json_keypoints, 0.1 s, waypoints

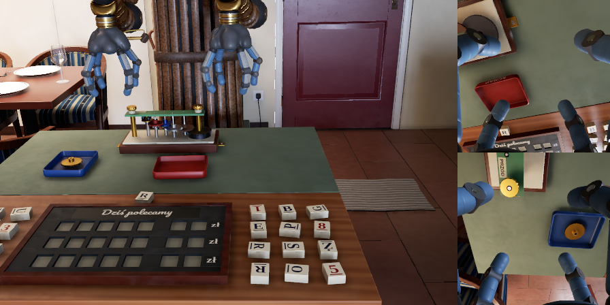R 522 -237 972, 0 0 -100, 70 -71 0, 123, tips 0 -76 179, 67 0 179, 0 67 179, -67 0 179. L 551 123 976, -1 1 -100, -45 89 1, 122, tips 0 76 179, 66 0 179, 0 -65 179, -65 0 179. Base. Camera 2003 87 1337, -93 1 -37, 3 100 -3
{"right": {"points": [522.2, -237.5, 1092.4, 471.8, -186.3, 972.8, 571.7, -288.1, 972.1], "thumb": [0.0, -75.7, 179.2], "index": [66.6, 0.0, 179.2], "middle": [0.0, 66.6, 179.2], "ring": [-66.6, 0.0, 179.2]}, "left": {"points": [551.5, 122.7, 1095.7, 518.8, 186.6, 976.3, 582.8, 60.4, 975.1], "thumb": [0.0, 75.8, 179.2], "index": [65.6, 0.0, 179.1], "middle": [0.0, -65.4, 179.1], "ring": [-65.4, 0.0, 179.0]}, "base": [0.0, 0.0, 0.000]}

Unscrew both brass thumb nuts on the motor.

{"right": {"points": [509.7, -224.8, 1084.8, 486.0, -166.5, 965.1, 532.6, -282.1, 964.5], "thumb": [0.0, -66.7, 179.2], "index": [54.6, 0.0, 179.2], "middle": [0.0, 54.6, 179.2], "ring": [-54.6, 0.0, 179.2]}, "left": {"points": [537.4, 94.3, 1089.1, 535.5, 156.0, 969.2, 537.4, 33.0, 969.0], "thumb": [0.0, 65.8, 179.2], "index": [53.6, 0.0, 179.1], "middle": [0.0, -53.4, 179.1], "ring": [-53.4, 0.0, 179.0]}, "base": [0.3, 0.2, 0.000]}
